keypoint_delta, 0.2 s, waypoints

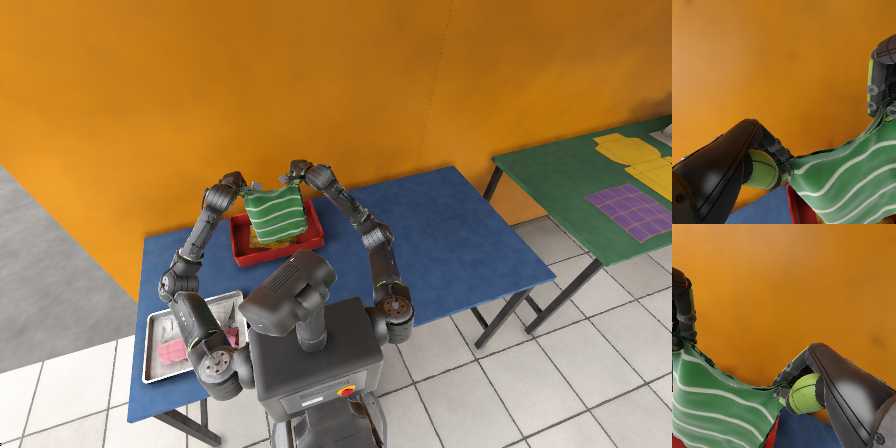R -168 754 882, -35 90 26, -26 -36 89, 0, tips 16 38 124, 22 51 126, 2 47 126, -13 47 122, -28 49 109. L -328 753 831, 9 91 40, 25 37 -89, 0, tips 14 -38 125, 22 -51 126, 3 -50 128, -13 -47 122, -28 -49 109. Base. Camera 1909, -1 74 67, 100 2 0

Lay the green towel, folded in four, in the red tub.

R501517507495500497495500497t504535482i496478489m503490495r500500500l500500500 L500514505497500499497501499t506464481i497522490m501514492r500500500l500500500 B500500500
